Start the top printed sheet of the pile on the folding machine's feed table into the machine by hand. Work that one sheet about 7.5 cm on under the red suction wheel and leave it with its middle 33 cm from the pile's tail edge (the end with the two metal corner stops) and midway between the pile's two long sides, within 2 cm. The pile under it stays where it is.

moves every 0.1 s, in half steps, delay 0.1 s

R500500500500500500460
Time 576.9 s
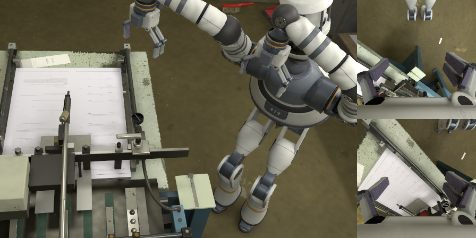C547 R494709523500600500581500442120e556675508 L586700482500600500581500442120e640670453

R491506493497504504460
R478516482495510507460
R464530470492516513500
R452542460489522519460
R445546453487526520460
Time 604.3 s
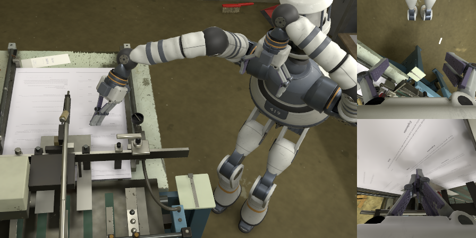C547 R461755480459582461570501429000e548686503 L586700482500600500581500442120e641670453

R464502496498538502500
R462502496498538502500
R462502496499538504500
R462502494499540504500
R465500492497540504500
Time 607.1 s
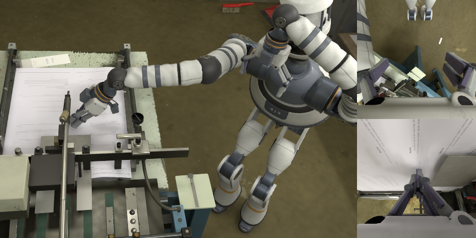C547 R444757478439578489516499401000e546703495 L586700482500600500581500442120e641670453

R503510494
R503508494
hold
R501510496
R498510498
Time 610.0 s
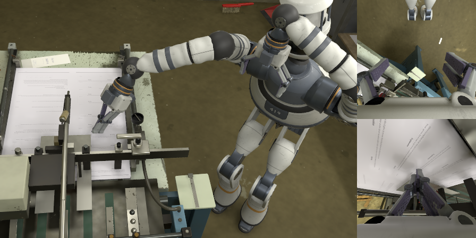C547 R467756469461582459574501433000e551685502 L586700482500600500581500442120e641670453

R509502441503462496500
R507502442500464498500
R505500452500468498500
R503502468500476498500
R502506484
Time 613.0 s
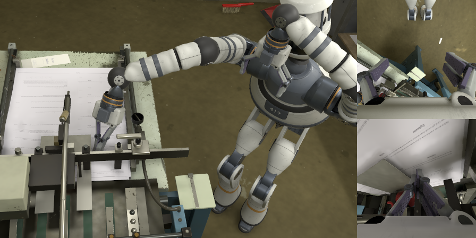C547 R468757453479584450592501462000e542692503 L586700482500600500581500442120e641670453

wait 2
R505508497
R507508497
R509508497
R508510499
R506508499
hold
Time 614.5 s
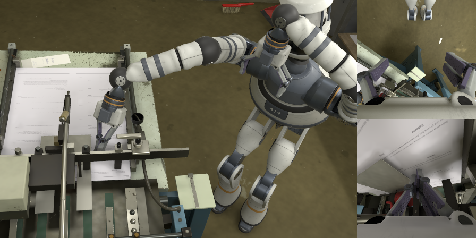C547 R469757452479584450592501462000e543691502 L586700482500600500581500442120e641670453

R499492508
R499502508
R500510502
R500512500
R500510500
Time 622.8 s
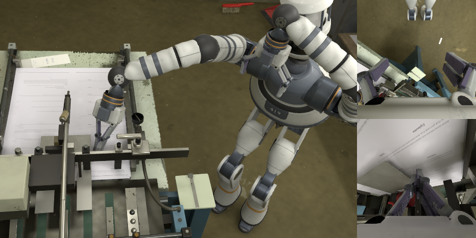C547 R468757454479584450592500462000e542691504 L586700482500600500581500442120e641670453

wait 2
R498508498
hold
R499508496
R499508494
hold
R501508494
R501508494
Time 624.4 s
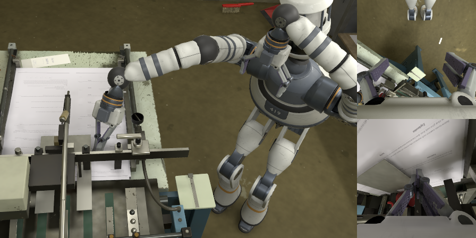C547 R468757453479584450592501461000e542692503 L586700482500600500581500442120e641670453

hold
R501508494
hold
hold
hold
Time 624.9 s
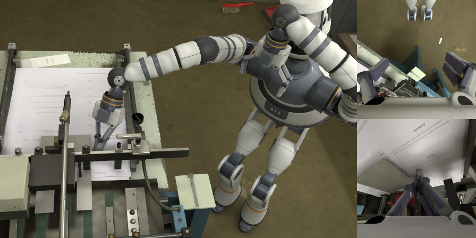C547 R468757453479584450592501461000e542692503 L586700482500600500581500442120e641670453

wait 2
R505508497
R507508497
R508508499
R508508501
R508508501
hold
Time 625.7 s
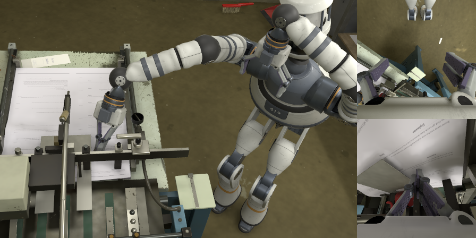C547 R469757453478584450592501461000e543690503 L586700482500600500581500442120e641670453

R504508499
hold
hold
hold
hold
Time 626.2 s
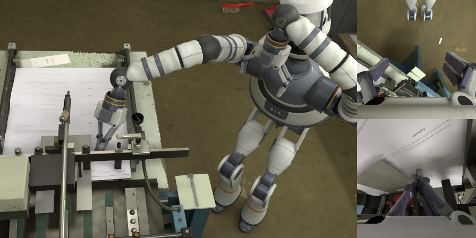C547 R469757453478584450592501461000e543690503 L586700482500600500581500442120e641670453

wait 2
R504510499
R504510501
R506508501
hold
R504510501
hold
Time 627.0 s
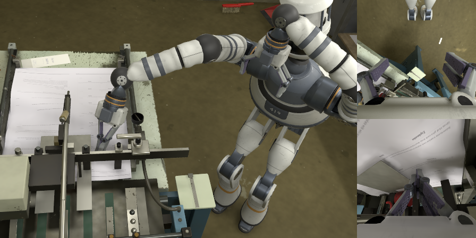C547 R470757453478584450592501461000e543690503 L586700482500600500581500442120e641670453

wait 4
R502508500
R500508500
R498508502
R495508503
R493508503
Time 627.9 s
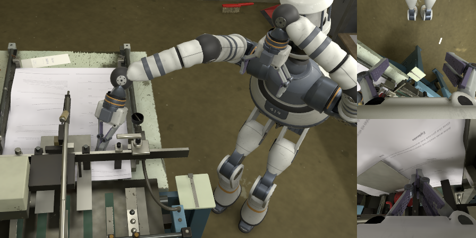C547 R470757453479584450592501462000e543690504 L586700482500600500581500442120e641670453

R492508501
R492508501
R494510499
R494510499
R494508497
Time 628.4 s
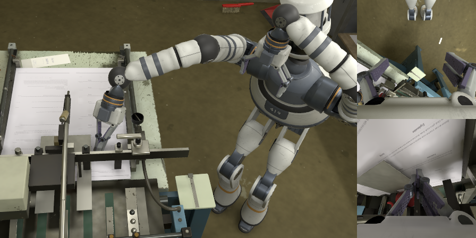C547 R469757453479584450592500462000e542691504 L586700482500600500581500442120e641670453

hold
hold
R498510500
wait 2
R498508500
R498508502
R497508504
hold
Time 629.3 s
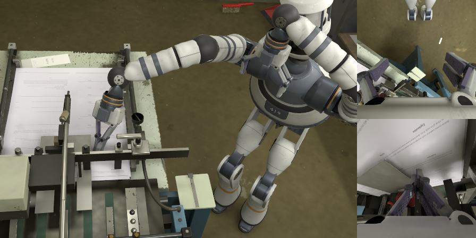C547 R468757453479584450592500462000e541691504 L586700482500600500581500442120e641670453

R497508504
hold
hold
R498510500
R498508498
hold
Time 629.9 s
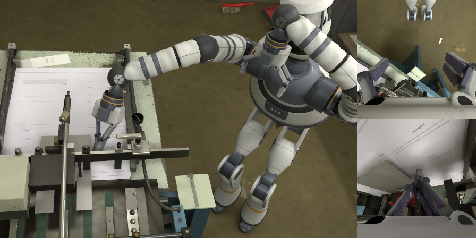C547 R468757454479584450592500461000e541691504 L586700482500600500581500442120e641670453

R499510496
R501508494
hold
hold
hold
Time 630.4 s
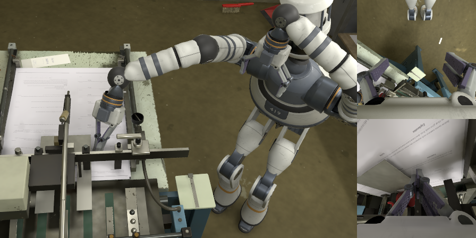C547 R468757453479584450592501461000e541691504 L586700482500600500581500442120e641670453

hold
hold
R501510496
R501508494
hold
hold
R501508496
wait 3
R499508496
R501508494
R501508494
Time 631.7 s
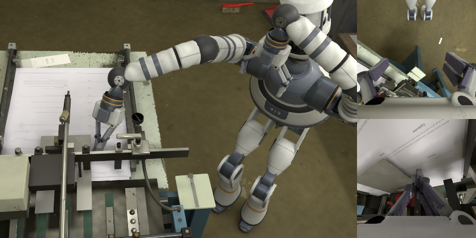C547 R468757453479584450592500461000e541692504 L586700482500600500581500442120e641670453

R501508494
R503508494
R503508494
R505508495
R505510495
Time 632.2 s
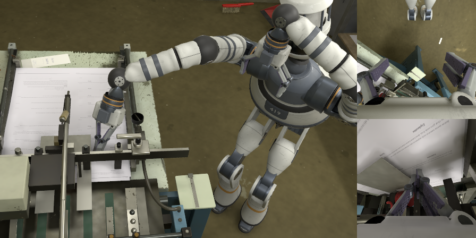C547 R468757452479584450592501461000e542691503 L586700482500600500581500442120e641670453

hold
hold
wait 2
R503502496
R502496502
R496494528
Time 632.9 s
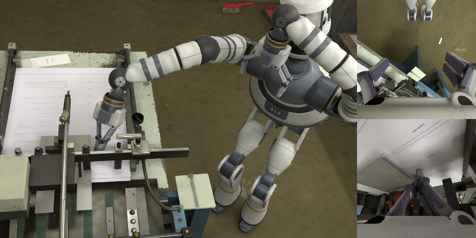C547 R469757452479584450592501461000e542691503 L586700482500600500581500442120e641670453

R491494559
R488496579
R488498579
R490498565
R492500549
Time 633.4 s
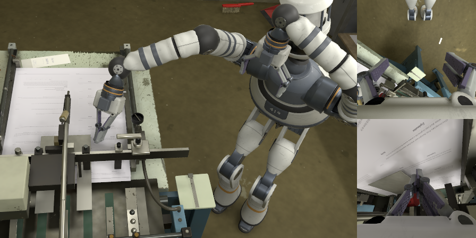C547 R467756467479584450592500461000e540684511 L586700482500600500581500442120e641670453

R496504526
R496510510e496506497
R500512500e499510492
R500512500
hold
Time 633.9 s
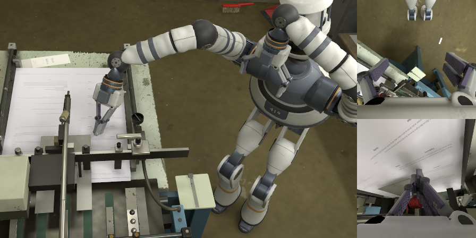C547 R466757472479584450592501462000e540684512 L586700482500600500581500442120e641670453

hold
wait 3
R501508496
R502508490
R503508482
R504508474
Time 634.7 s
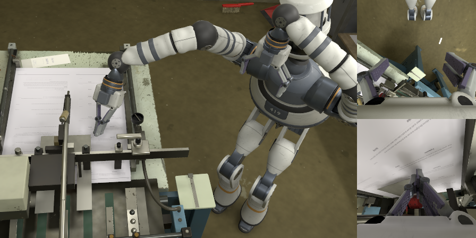C547 R466757470479584450592501461000e540684511 L586700482500600500581500442120e641670453

R507508471
R507508467
R506508464
R506508462
R506508464
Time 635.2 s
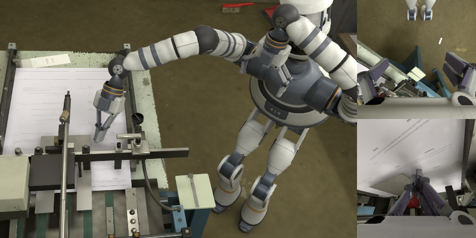C547 R467757463479584451592501461000e541687508 L586700482500600500581500442120e641670453

R505508468
R504508472
R504508476
R503508482
hold
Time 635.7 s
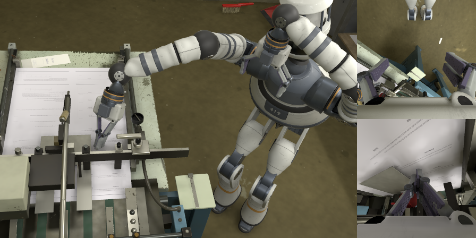C547 R468757457479584450592501462000e542689506 L586700482500600500581500442120e641670453

hold
hold
R500498498
R502488500
R499474520
R499464544500500500540
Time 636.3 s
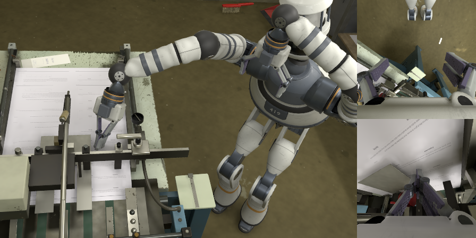C547 R468755458479584450592501461000e542687506 L586700482500600500581500442120e641670454

R499454569500500500540
R499446583500500500540
R498438591500500500540e512450542
R500436593500500498540e513460532
R500438589502500498540e513474518
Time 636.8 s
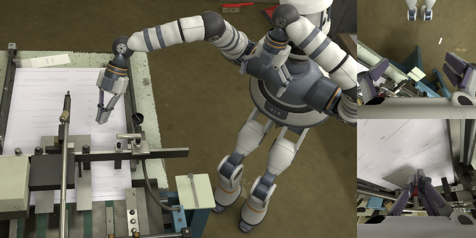C547 R468741478478584450592501461025e545675516 L586700482500600500581500442120e641670453

R499440585502500498540e511488506
R498446575502498500540e507498497
R499456559500498500540e501504494
R499476532500500498540e499504496
R498492512502500498524e496504497
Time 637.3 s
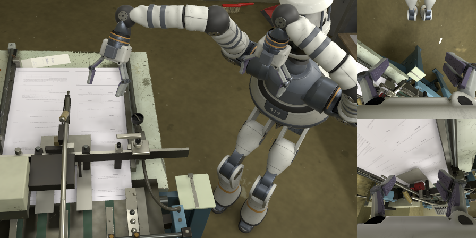C547 R468729495479584450592500462106e547673516 L586700482500600500581500442120e641670453

Re498502498
hold
hold
hold
hold
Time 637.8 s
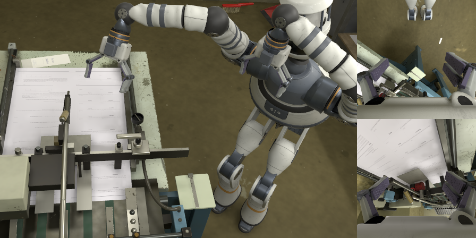C547 R468729495479584450592501462120e547674516 L586700482500600500581500442120e641670453

hold
hold
hold
hold
hold
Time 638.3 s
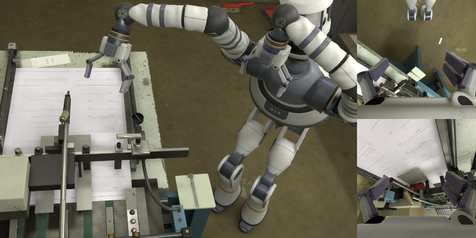C547 R468729495479584451592501462120e547674516 L586700482500600500581500442120e641670453

done
